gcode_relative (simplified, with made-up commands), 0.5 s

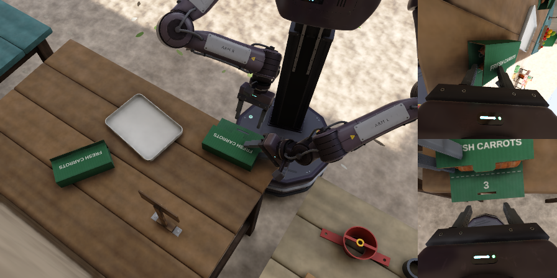R 311 -140 20, 46 -10 -88, -21 -98 0, 72. L 430 -100 35, -16 -75 -64, -14 -63 77, 46. Base. Camera 984 -42 1082, -46 -17 -87, -29 96 -3

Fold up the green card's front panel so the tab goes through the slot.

T1 G91 G1 X16.4 Y-4.0 Z-4.8 A0.2 B0.2 C0.0 S72.3
T2 G91 G1 X0.0 Y0.0 Z0.0 A0.0 B0.0 C0.0 S46.8
